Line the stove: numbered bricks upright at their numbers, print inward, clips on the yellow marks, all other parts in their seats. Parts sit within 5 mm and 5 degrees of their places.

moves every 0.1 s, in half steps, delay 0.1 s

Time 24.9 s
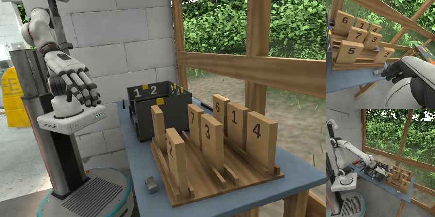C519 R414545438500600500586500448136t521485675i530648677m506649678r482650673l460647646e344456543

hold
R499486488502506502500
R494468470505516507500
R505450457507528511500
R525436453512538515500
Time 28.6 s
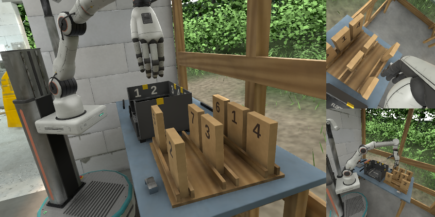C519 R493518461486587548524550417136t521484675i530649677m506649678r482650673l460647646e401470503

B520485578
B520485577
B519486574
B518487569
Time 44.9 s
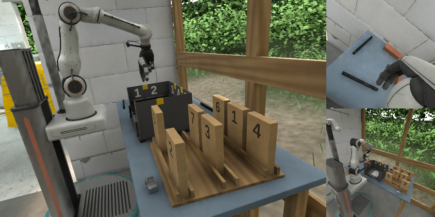C519 R464559593506597475475526593068t521522677i534611678m509611678r486557594l469556584e390457530

R486544629
R486546627
R486546625
R488548628
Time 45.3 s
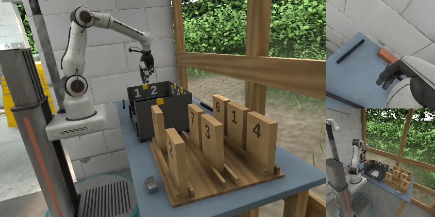C519 R462568621506596474475526593068t521522677i534611678m509611678r486557594l469556584e400463544

R488550628
R489550624
R489552624508500499500
R491552622516500502500
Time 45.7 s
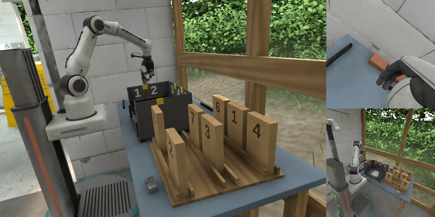C519 R460579649506597475475526593068t521522677i534611678m509611678r486557594l469556584e408475562

R491554618525500506500
R492554616533502507500
R493552610536502506500
R496544590530502505500
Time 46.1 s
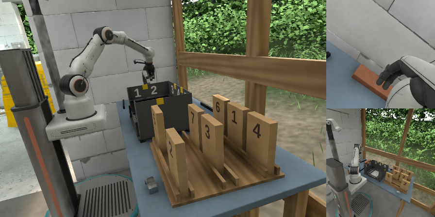C519 R458591676501600491475509596068t521522677i534611678m509611678r486557594l469556584e414488574

R498532564520502503500
R497516534512502502500
hold
hold
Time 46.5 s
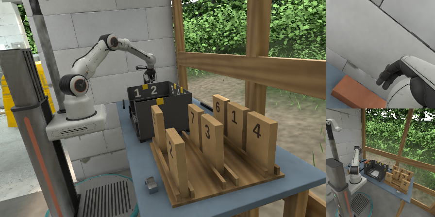C519 R457597688499600501476499597068t521522677i534611678m509611678r486557594l469556584e415494578

hold
R500500498502500498500
hold
R498506498
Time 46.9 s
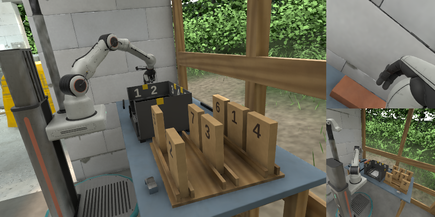C519 R458597688499600503476497597068t521522677i534611678m509611678r486557594l469556584e415493578

R499518496
R499532494
R499536496
R498532498t500507500i500495500m500495500
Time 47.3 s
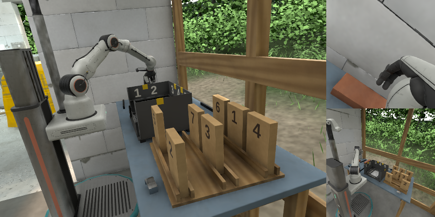C519 R458603688499600503476497597068t521522677i534611678m509611678r486557594l469556584e416496579

R498524498
R498514498t500506500i500495500m500495500
Rt500504500i500495500m500496500
Rt500499500i500495500m500496500
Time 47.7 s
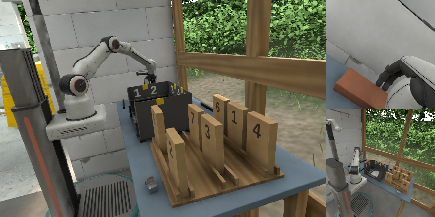C519 R458608688499600503476497597056t522528677i533606678m509606678r486557594l469556584e417497580

Ri500495500m500496500
Rt500501500i500499500m500501500
Rt501514498i499495499m500495499r500500498l501500499
Rt502528494i499489497m500489496r500500496l501501496
Rt503535491i498483496m499484495r500500496
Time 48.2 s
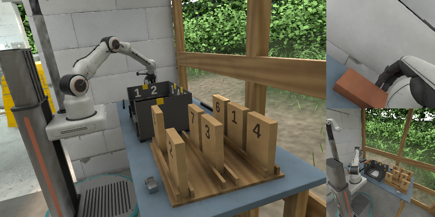C519 R458608688499600503476497597051t522530677i533603678m509603678r486557593l470556584e417497580

Rr500500496l501501496
Rt502534491i498482496m499484495r500500496l501501497
Rr499500496l500501497
R498494500m500484495r499501496l500501497
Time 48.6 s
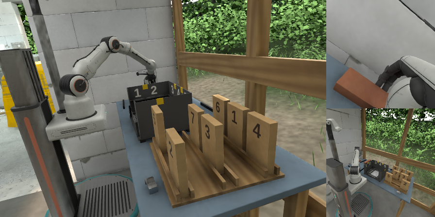C519 R458608688499600503476497597050t521531676i533602678m508602677r486557587l470557578e417497580

Rr500501496l500501497
hold
Rr500501496l500501497
hold
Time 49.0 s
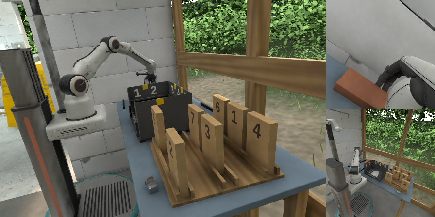C519 R457608688500600503476497597050t521531677i533601678m509602677r486558583l470559575e417497580

R499492496502500500500
R499476484r499502499l500500499
R501454466
R505420440
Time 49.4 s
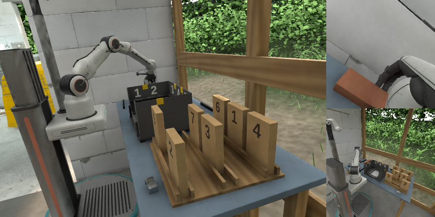C519 R457606686499600503476497597050t521531677i533601678m509602677r486560580l469559573e416493577

R509390418
R509386404
R508396400
R511406394
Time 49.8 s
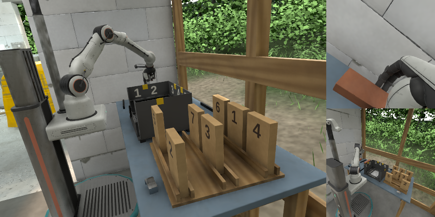C519 R459586668500600505476495597050t521531677i533601678m509602677r486560580l469559572e410476561

R513410393
R512416388
R512422384
R513428379
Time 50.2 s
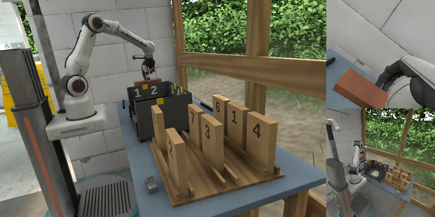C519 R462568645500600505476495597050t521531677i533601678m509602677r486560580l469559572e402464544

R513436377
R516444373
R517448369
R517456369494498501500
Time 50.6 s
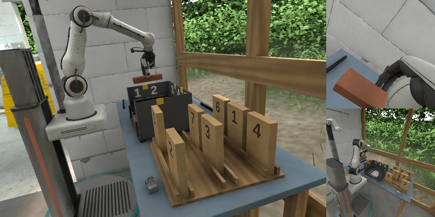C519 R465556618500600505476495597050t521531677i533601678m509602677r486560580l469559572e394458530

R517460367492498501500
R517468367
R517474367494498501500
R519482365492498501500
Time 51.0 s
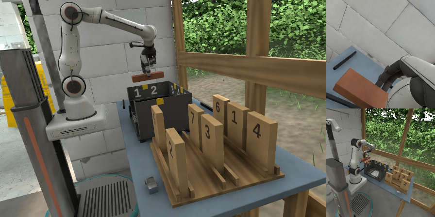C519 R468550589501600504476497597050t521531677i533601678m509602677r486560580l469559572e387456523

R520490363
R520502363t504535490r500501499
R519516367492498501500
R520530372
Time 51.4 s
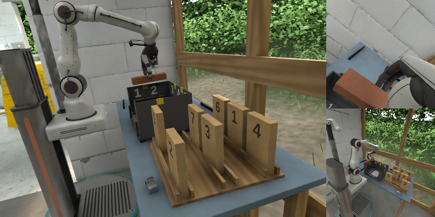C519 R472550560501600502475498597050t521531677i533601678m509602677r486561580l469559572e387456519

R520542374
R519552378492500501500
R518560383
R520568388494498501500
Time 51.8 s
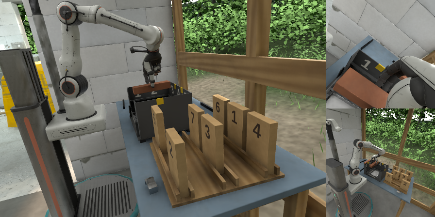C519 R477561533501600499474501597050t522531677i533602678m509602677r486561579l469559572e396458515

R519576392
R519582394
R516580401496500499500
R512562425
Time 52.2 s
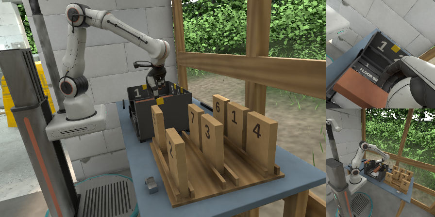C519 R481579510501600498474502596050t522531677i533602678m509602677r486561579l469559572e410464506

R506542450
R502516476
R499500494
hold
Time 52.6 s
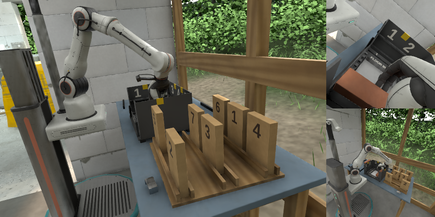C519 R482588501501600497474503596050t522531677i533602678m509602677r486561579l469559572e414467503

hold
hold
hold
R498494500
hold
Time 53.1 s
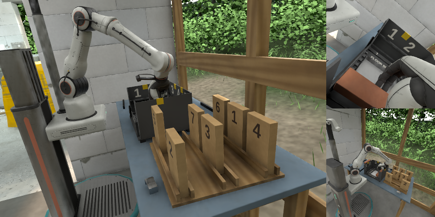C519 R482588501501600497473503596050t522531677i533602678m509602677r486561579l469559572e414467503

R498494502
R498494502
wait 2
R500502498498498502500
R501512496497498506500t502535490i499483496
R500526498497498504500
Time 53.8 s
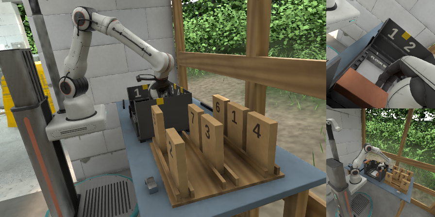C519 R483589500500600496473504596050t522531677i533602678m509602677r486561579l469559572e416468502

R498534500
R498532502
R498526502
R498518502
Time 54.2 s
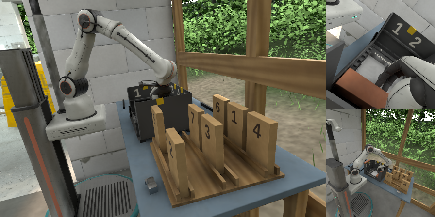C519 R483598500498600495472504596050t521531677i534602678m509602677r486561579l469559572e420471501

R496512501
R498504502
R498498502
hold
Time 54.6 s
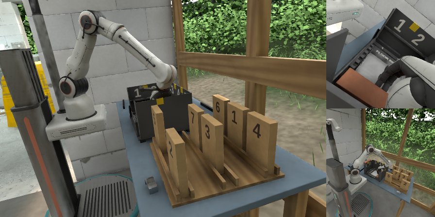C519 R483601500499600495472504596049t522531677i534602678m509602677r486561579l469559572e421471501

hold
R498500500t501518496i499491498m499492498
R498498500t500501500i500500501m500499500
Rt500499500i500501500m500501500
Rt500499500i500502500m500502500
R497490504i500503500m500503500
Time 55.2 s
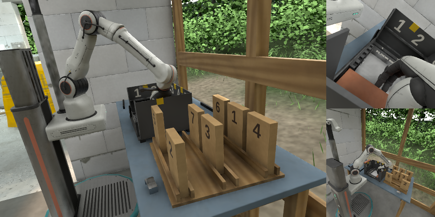C519 R483601500499600496472504596054t522527677i534602678m509603677r486561579l469559572e421472501

R497478504t500499500i500503500m500503500
R497460506t500496499i500504500m500504500r500500504l501497503
R498446514t499497500i500502500m500502500r500498505l500498504
R505430543t499495500i500505500m500506500r500497510l501498508
